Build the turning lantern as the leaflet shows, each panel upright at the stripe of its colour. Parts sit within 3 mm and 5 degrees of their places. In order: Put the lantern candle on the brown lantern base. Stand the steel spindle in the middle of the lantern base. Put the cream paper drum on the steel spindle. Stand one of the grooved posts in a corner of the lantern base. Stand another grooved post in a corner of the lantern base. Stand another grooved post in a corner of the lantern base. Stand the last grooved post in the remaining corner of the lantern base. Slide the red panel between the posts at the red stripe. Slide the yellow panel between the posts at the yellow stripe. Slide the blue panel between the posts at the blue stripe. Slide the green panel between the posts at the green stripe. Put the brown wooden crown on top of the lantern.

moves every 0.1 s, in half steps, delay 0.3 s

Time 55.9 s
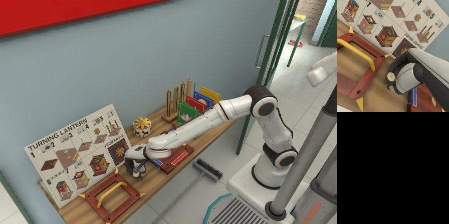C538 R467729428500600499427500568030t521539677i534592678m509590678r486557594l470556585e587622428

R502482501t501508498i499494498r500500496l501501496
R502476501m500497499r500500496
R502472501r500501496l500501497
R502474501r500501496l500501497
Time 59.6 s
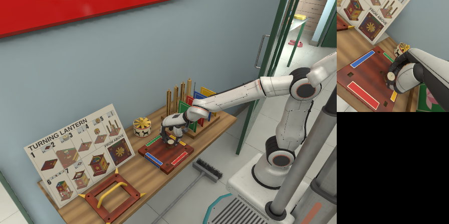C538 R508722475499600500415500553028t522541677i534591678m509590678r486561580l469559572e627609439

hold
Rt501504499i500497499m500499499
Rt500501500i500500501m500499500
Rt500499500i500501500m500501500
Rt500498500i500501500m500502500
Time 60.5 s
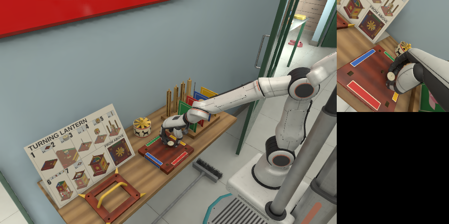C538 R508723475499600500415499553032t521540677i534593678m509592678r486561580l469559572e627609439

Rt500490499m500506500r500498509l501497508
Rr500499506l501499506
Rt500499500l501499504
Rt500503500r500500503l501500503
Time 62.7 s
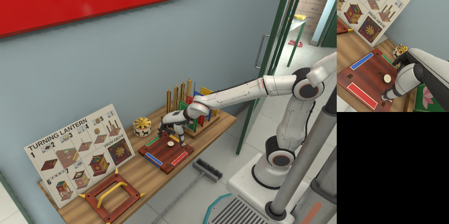C538 R508716475499600500415499553094t521488676i523644678m508563614r486557594l470555585e630609438

Rm501501496
R503490503t500510502i500495502
R503478503t500516502i499489502m500500499
R506462508t500515501i500489502
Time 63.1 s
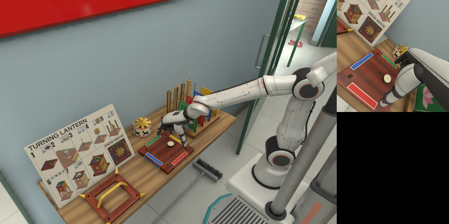C538 R508716475499600500415499553100t521484675i522649676m508562607r486557594l470555585e630609438

R510450518502500501500t500510499i500490500
R517442529t500509500i500490500
R522442540t500512500i500490500
R526444547t500513500i500489500
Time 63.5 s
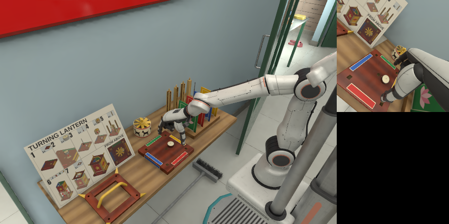C538 R509710477499600500415499553077t521500677i521637678m509562605r486557594l470555585e634609437

R526448552499502502500t500510500i500490500
R529452557t500508499i500490500
R529456561502500501500t500509493i500489495
R529458561t500510487i500489490
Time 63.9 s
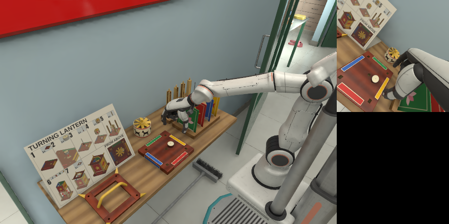C538 R514696487498600500415498553054t521516677i521621678m509562605r486557594l470555585e639609435

R527460562t500507486i501488481
R526460564502502501500t500502492i502489483
R526462564t502505490i502490489
R526464564t503511493i502490497
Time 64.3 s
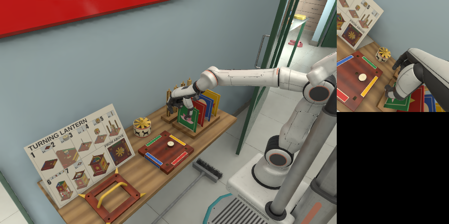C538 R520688499497600501415497553036t521527667i522607670m509562605r486557594l470555585e640609433

R526464566t500502498i500499499
R523466567502502501500t499501499i500498499m500500498r500500499l501501499
R520468571t500499498i500497500m500500501r500499500l501500500
R520470571t501507498m500500501
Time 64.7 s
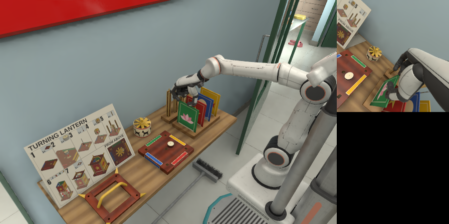C538 R526679515496600501416496553021t524535656i524594656m509562605r486557594l470555585e637609434

R520472571502500501500t501502498m500500501
R520476571t501504499i501495499m500500497r500501498l500501498
R521480573504502501500t501504500i500499500m500501500r500501500l500501500
R522486576
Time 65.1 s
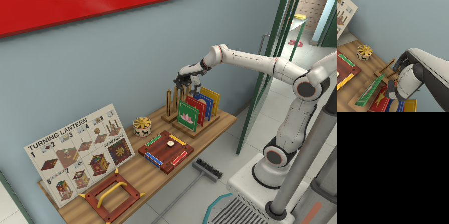C538 R530673529496600502416495554018t524537655i524592656m509561605r486557594l470555585e632609439

R523490574t500502500i500499500m500500501r500500501l500500501
R525492574501500503500i500501500m500500501
R525496572501502503500
R527500573
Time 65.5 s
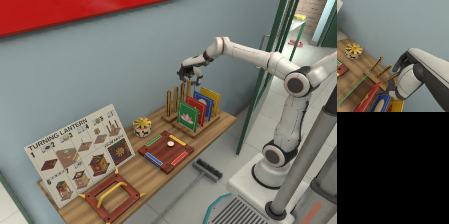C538 R534669547495600503416494554014t525541655i525591657m509562605r486557593l470556584e627609447

R527504573t500501500
R528510571504500501500
R527518569
R526526564
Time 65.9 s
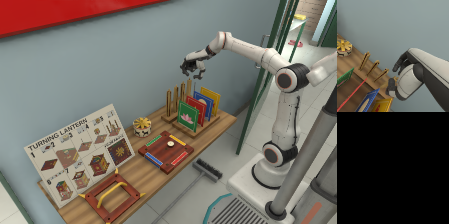C538 R539669561494600503416493555014t524541654i525592657m509562605r486557594l470556584e623611457

R526534560501502503500
R524544553
R518550538
R511550523
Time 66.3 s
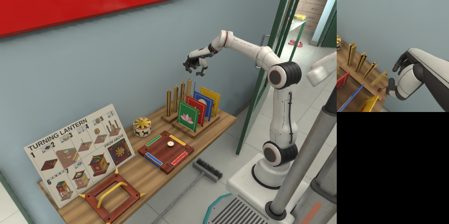C538 R545674577494600504416492554013t524542654i525592657m509562605r486557594l470556584e621615467

R507546509
R504536501
R503526499
R501516498
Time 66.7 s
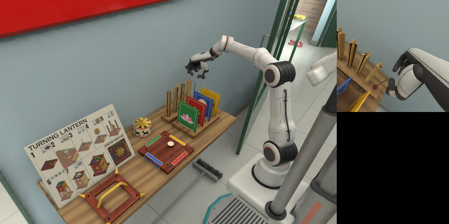C538 R548686585493600504417492555013t524542654i525592657m509562605r486557594l470556584e620617472

R501506498
hold
hold
hold
